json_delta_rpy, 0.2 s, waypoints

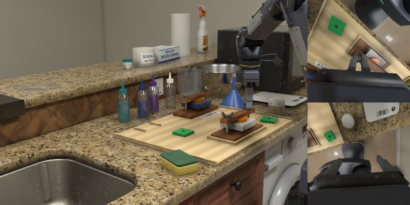R 314 -140 1125, 0 0 -100, 0 -100 0, 110. L 383 153 1009, 0 0 -100, -71 70 0, 13. Base. Camera -446 1192 1347, 77 -59 -24, -61 -79 -2

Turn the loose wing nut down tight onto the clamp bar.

{"right": {"position": {"x": -0.2, "y": 0.1, "z": 0.1}, "rotation": {"roll": 0.0, "pitch": -0.1, "yaw": 0.0}}, "left": {"position": {"x": -0.4, "y": 0.0, "z": -0.6}, "rotation": {"roll": 0.0, "pitch": 0.1, "yaw": -28.5}, "grip": 0.00}, "base": {"forward": -0.2, "left": 0.1, "turn_left": 0.0}}
